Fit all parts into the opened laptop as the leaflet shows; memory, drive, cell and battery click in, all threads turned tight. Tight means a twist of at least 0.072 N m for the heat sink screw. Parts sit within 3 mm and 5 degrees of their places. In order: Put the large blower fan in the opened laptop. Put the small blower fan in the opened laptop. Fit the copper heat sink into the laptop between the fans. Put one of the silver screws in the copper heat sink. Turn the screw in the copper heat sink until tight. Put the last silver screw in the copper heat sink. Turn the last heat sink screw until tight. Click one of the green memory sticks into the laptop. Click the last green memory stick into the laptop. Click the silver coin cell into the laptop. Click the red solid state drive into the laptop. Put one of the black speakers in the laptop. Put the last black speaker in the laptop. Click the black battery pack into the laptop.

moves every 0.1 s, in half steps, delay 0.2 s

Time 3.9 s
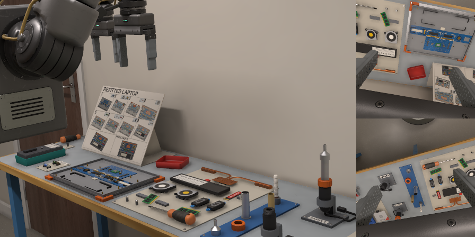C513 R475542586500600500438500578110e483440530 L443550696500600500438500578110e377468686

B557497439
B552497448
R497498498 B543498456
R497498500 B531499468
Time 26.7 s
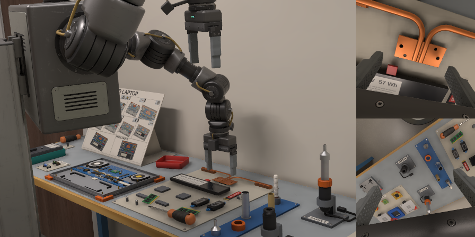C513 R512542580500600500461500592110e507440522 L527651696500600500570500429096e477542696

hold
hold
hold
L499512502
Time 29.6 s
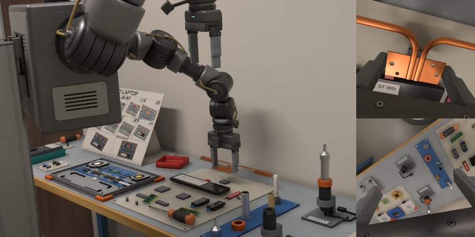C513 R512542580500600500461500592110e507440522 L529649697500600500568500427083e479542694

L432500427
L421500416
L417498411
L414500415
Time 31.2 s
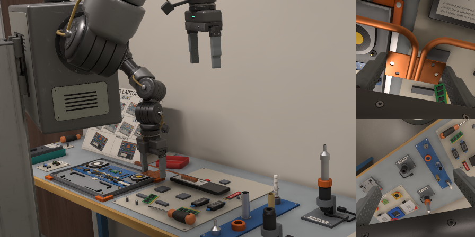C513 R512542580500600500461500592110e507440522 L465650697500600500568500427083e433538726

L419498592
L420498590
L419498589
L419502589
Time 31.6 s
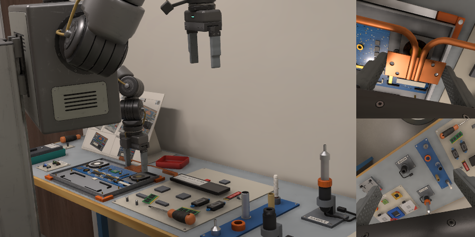C513 R512542580500600500461500592110e507440522 L449650716500600499568500427083e412535730

L424504585
L436514572
L459526547
L480528522
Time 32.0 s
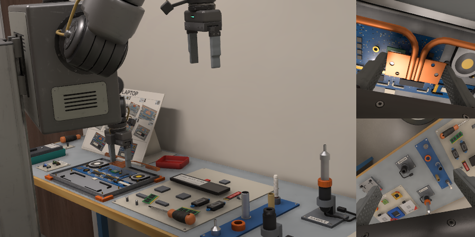C513 R512542580500600500461500592110e507440522 L433650733500600499568499427083e396532730

hold
hold
hold
L498498499
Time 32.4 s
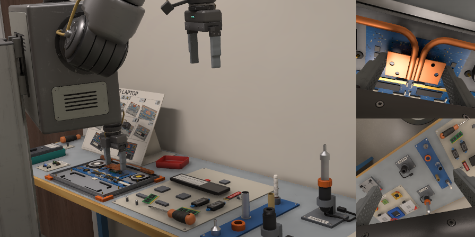C513 R512542580500600500461500592110e507440522 L429655738500600500568500427083e395534730

L498500499
L500504500
L500506500
L501506498
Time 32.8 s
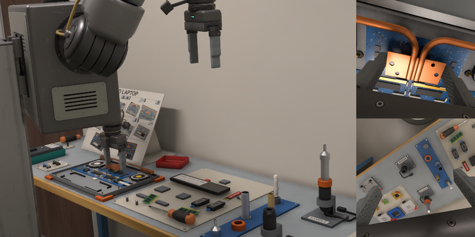C513 R512542580500600500461500592110e507440522 L429655737500600500568500427083e395534730

L500506497
L498508499
L498508499
L500506500
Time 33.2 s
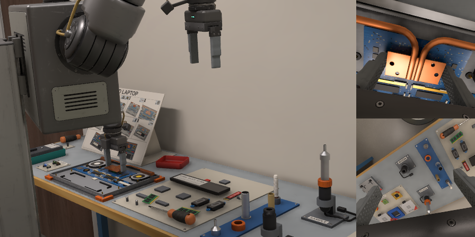C513 R512542580500600500461500592110e507440522 L429656737500600500568500427083e395535730

L500506500
L500506500
L500504500
hold
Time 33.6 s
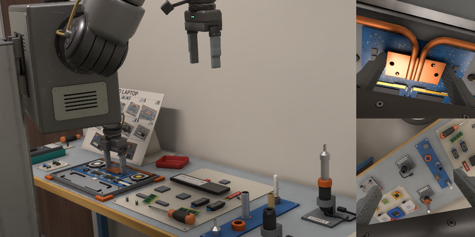C513 R512542580500600500461500592110e507440522 L429658737500600500568500427083e396536730

hold
hold
L500500500499500502510
L500500500500500500508
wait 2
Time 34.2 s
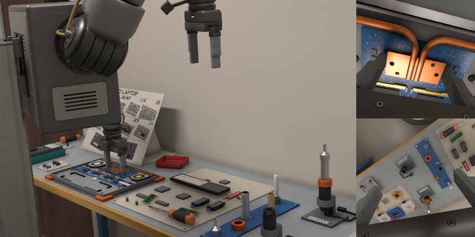C513 R512542580500600500461500592110e507440522 L429658737500600500568500427089e397536730

L498498499
L498488499
L501474498
L505464491500496500500
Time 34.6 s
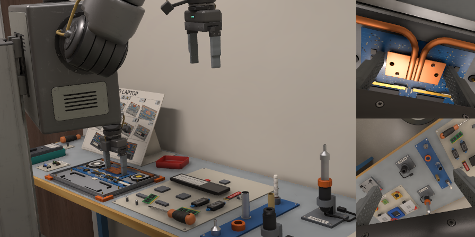C513 R512542580500600500461500592110e507440522 L429658737500600500568500427091e397536730

L507462478500490500500
L509472462500478500500
L513486447500468500460
L515496435499462502460
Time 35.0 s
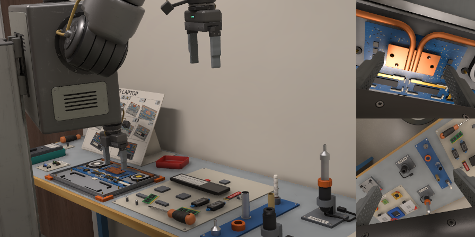C513 R512542580500600500461500592110e507440522 L430652735500600500570500429091e393533730

L517500432500462500460
L517500429500460500460
L517500429500460500460
L517500429500460500472
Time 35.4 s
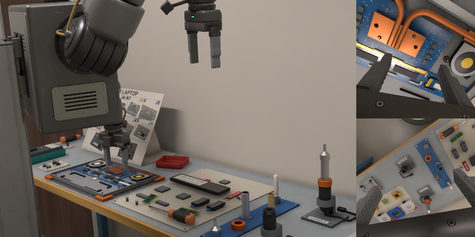C513 R512542580500600500461500592110e507440522 L432650724500600500585500448063e393533730

L517500429500460500500
L516500431500462500500
L517500432500462500500
L518500431500460500500
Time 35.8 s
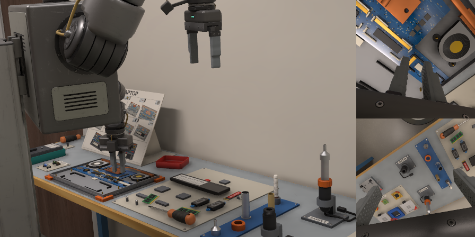C513 R512542580500600500461500592110e507440522 L436651710500600500596500473020e398536730

L517500429500460500500e547520498
L517500429498460499500e552520495
L516500431498460499500
L518500431500460500500
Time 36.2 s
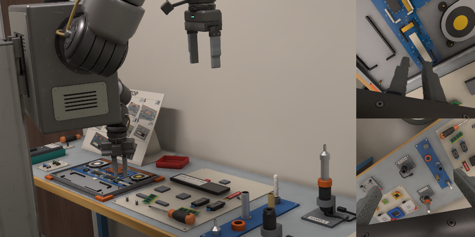C513 R512542580500600500461500592110e507440522 L439651696500600500600500500020e405540729

L517500429500460500500
L517500429500460500500
L516500431500460500500
L515502438500462500500
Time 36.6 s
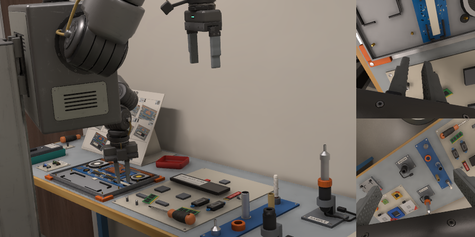C513 R512542580500600500461500592110e507440522 L443651682500600500596499527020e417546727

L513508447499464502500
L509516462499476502500
L506524472500488500500
L503518487
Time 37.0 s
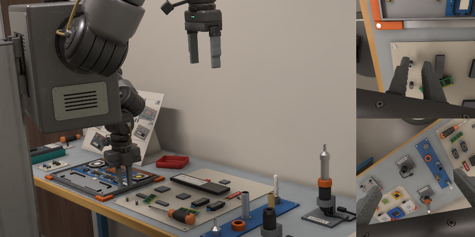C513 R512542580500600500461500592110e507440523 L446651670500600500586500551020e429552723

hold
L500500500
hold
hold
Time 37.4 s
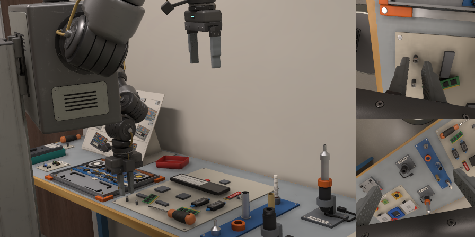C513 R512542580500600500461500592110e507440522 L447655666500600500583500556020e433556720

L500512500
L499524502499500502500e497508498
L499520502e498506499
hold
hold
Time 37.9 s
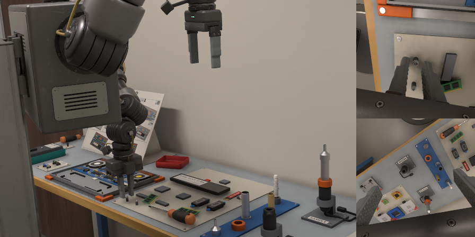C513 R512542580500600500461500592110e507440522 L446657666500600500583500556020e432557720

L500500500500500500487
hold
hold
hold
L500500500500500500497
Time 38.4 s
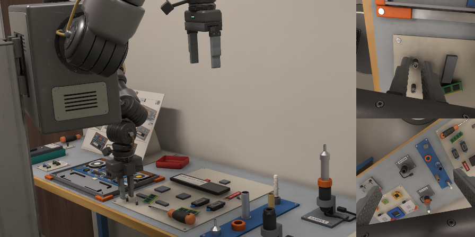C513 R512542580500600500461500592110e507440522 L446658666499600500583501556012e432558720

hold
L500496500
L500482500
L500468500
L501462498
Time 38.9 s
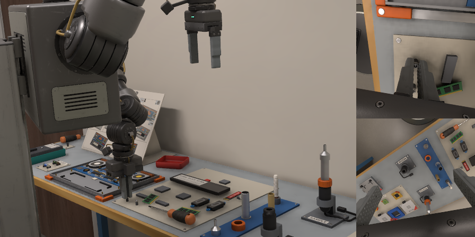C513 R512542580500600500461500592110e507440522 L446657666499600500583501556008e432557720

L500468500
L500480500
hold
hold
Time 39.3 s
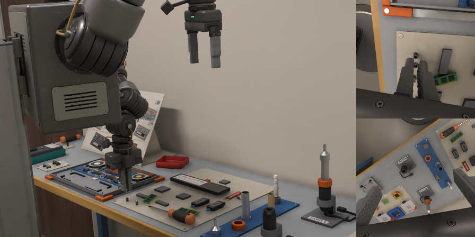C513 R512542580500600500461500592110e507440522 L447651666500600500583500556008e433554721

hold
L492500524
L484500551
L473500580
L467500601e390450534
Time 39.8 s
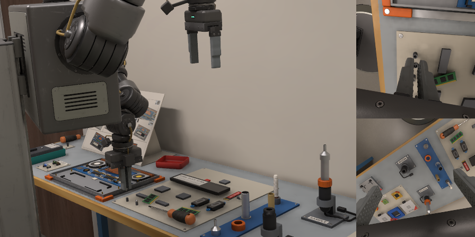C513 R512542580500600500461500592110e507440522 L446650668499600500583501556008e432553722

L464500611e388446527
L466500615e395450518
L466498613501500498500e406454510
L466498613
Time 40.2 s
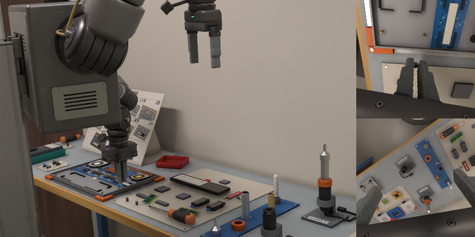C513 R512542580500600500461500592110e507440522 L440650686499600500583501556008e412544728

L466498613
L465500614
L465500614
L466500613
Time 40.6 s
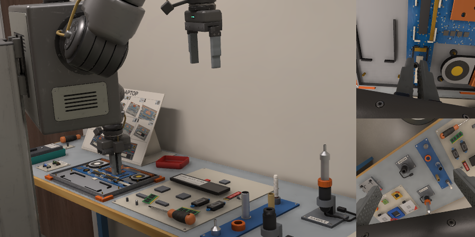C513 R512542580500600500461500592110e507440522 L433650709500600500583500556008e395536729

L467500611
L469504602
L476514577
L485522549
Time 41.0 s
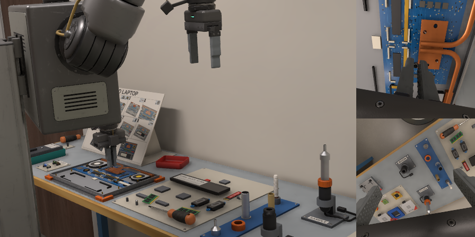C513 R512542580500600500461500592110e507440522 L426650731500600500583500556008e387533729

L494518521
L498508506
hold
hold
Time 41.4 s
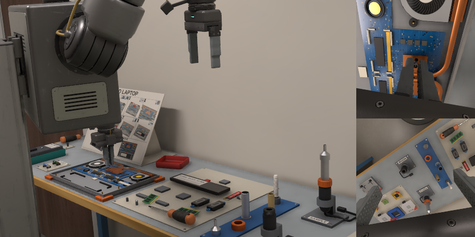C513 R512542580500600500461500592110e507440522 L423654743500600500583500556008e388534729

hold
L500502500
L503504500
L503506500
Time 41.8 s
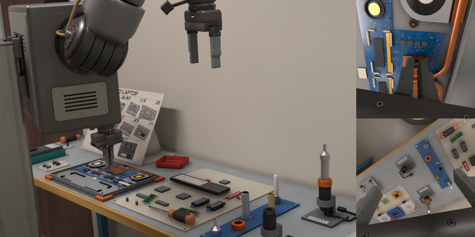C513 R512542580500600500461500592110e507440522 L422654743500600500583500556008e388534729

L503506500
L500506500
L500504500
L500504500
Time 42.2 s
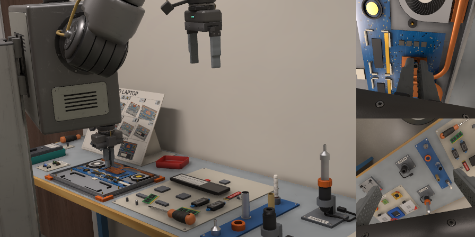C513 R512542580500600500461500592110e507440522 L423655743500600500583500556008e389535729

L501504498
hold
L500502500
L500498500 B500500500
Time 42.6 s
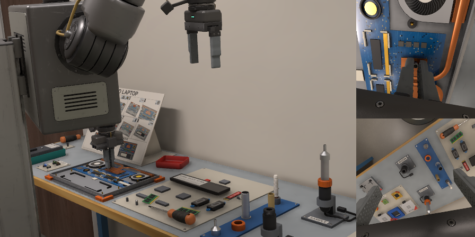C513 R512542580500600500461500592110e507440522 L423656743500600500583500556008e390536729

hold
hold
hold
hold
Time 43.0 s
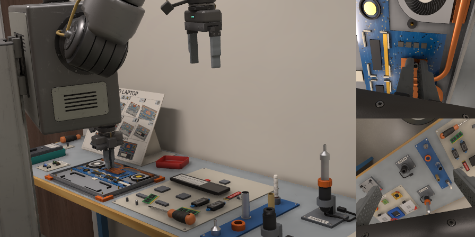C513 R512542580500600500461500592110e507440522 L423656743500600500583500556008e390536729

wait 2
L500500500500508500500
L500500500500546500500
L500500500500588500500
L500500500500612500500
L500500500500618500500
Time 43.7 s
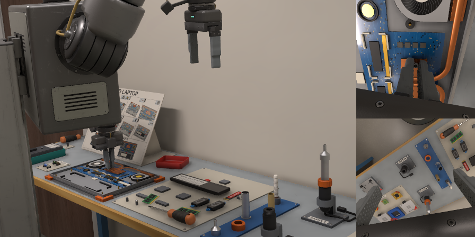C513 R512542580500600500461500592110e507440522 L423656743500600500589500546008e390536729

L500500500500616500500
L500500500501618498500
L500500500501616498500e506490502
L500498500500610500506
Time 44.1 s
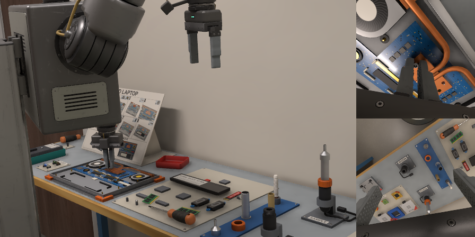C513 R512542580500600500461500592110e507440522 L423656743500600500595500470008e391535729

L500498500500574500500
L500498500500536500500
L500500497
L501500498500494500500
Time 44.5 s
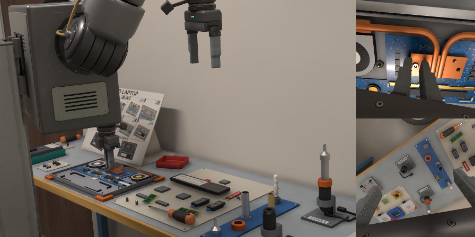C513 R512542580500600500461500592110e507440522 L423656743500600500553500415014e392534729

L501502498500454500500
L500500500500412500500
L500500500500386500500
L500500500500380500500
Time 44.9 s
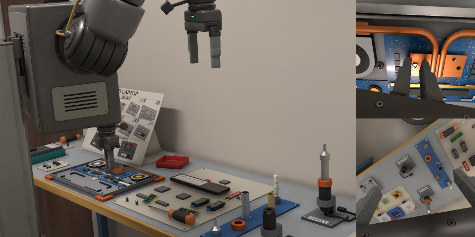C513 R512542580500600500461500592110e507440522 L423656743500600500559500419014e392534729

L500500500500380500500
L500498500500380500500
L500498500500382500500
L500500500500388500493e500500500
